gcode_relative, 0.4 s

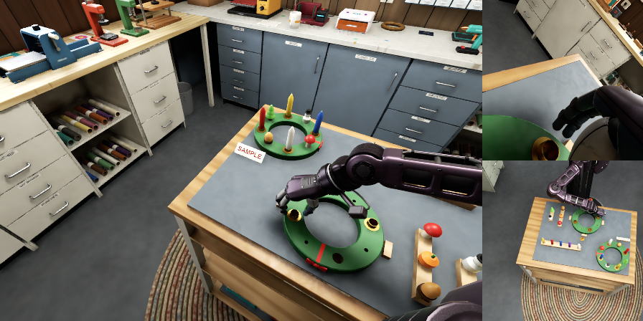R 358 -249 924, 1 0 -100, 53 85 0, 35, tips 12 14 104, 20 62 105, 5 63 105, -9 35 48, -19 35 44. Base. Head -20 46. Camera 126 -30 1400, 65 -23 -72, -33 -94 0

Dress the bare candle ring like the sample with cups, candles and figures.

G91 G1 X0.1 Y0.6 Z33.9 A0.2 B0.4 C0.0 S42.0
M100 (thumb) 0.0 1.7 0.0
M100 (ring) -0.4 1.0 4.7
M100 (little) 0.8 -0.3 2.1
